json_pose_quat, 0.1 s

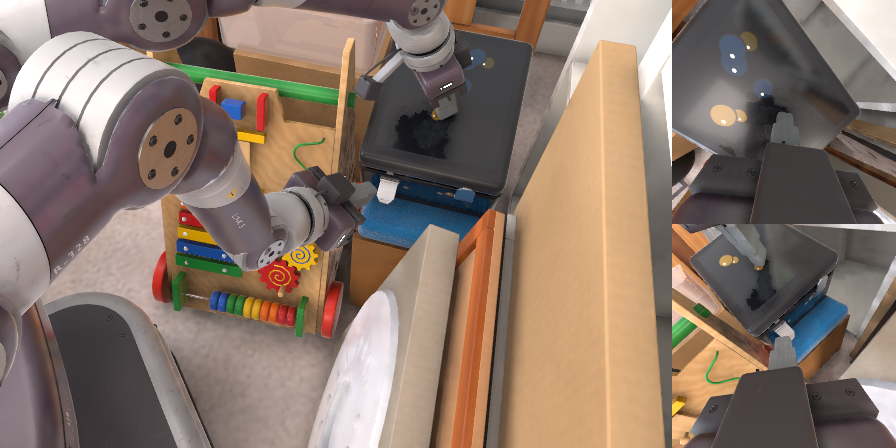R 552 56 378, 81 26 -52, 19 -97 -18, 0. L 713 103 423, 37 -3 -93, -20 -98 -5, 0. Camera 282 -336 1011, 28 48 -83, 87 -49 1
{"right": {"position": [0.552, 0.056, 0.378], "rotation": [0.124, -0.872, -0.043, -0.473], "gripper": 0.000}, "left": {"position": [0.713, 0.103, 0.423], "rotation": [0.006, -0.976, 0.105, -0.191], "gripper": 0.000}}

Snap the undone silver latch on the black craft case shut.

{"right": {"position": [0.553, 0.055, 0.376], "rotation": [0.123, -0.872, -0.042, -0.472]}, "left": {"position": [0.712, 0.103, 0.413], "rotation": [0.002, -0.977, 0.106, -0.186]}}
